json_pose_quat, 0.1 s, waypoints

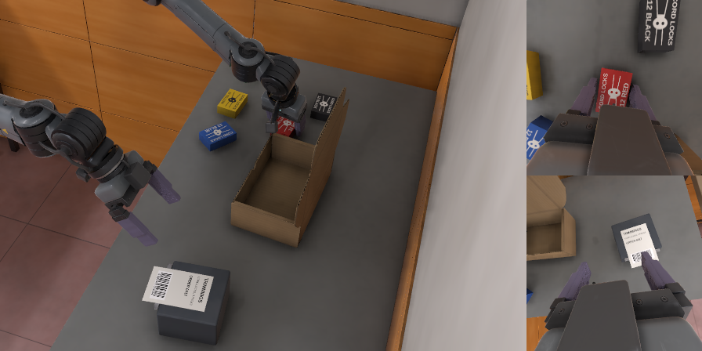R 442 -260 176, 65 0 -76, 0 -100 0, 94. L 554 231 20, 7 33 -94, 98 -19 0, 61. Camera 787 -932 1092, -16 66 -73, 95 30 6
{"right": {"position": [0.442, -0.260, 0.176], "rotation": [0.000, -0.939, -0.001, -0.344], "gripper": 0.094}, "left": {"position": [0.554, 0.231, 0.020], "rotation": [0.109, -0.761, -0.626, -0.134], "gripper": 0.061}}

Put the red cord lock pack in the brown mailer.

{"right": {"position": [0.441, -0.260, 0.176], "rotation": [0.000, -0.941, -0.001, -0.339]}, "left": {"position": [0.554, 0.231, 0.021], "gripper": 0.043}}
